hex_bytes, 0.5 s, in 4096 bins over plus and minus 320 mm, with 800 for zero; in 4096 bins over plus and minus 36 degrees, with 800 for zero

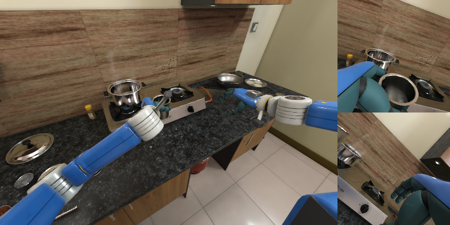R 255 336 465, -24 84 49, -36 -55 75, 58, tips 15 10 124, 21 83 125, 4 83 125. L -29 321 451, 55 51 66, 77 0 -64, 53, tips 15 -13 124, 21 -80 125, 4 -82 125. Base. Head -9 38. Camera 1418, 0 63 78, 100 1 0

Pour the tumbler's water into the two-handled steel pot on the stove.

8118067FC8008008006558008008008008008008008008007FA7F57F38008008009A48008008008008008008008008008067F37F6800800
